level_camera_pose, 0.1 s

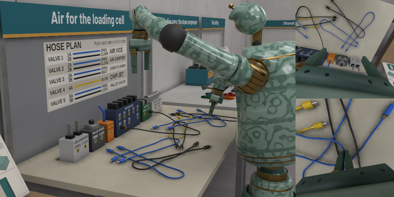R 365 504 2045, -25 97 8, 32 1 95, 5. L -29 171 1461, 0 100 0, -40 0 -92, 110. Base. Camera 532, 0 20 98, 100 0 0
R591626761475597508532501595005 L493543615500600500460500408110 B500500500

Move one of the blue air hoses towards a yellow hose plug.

R591626761475597508532501595000
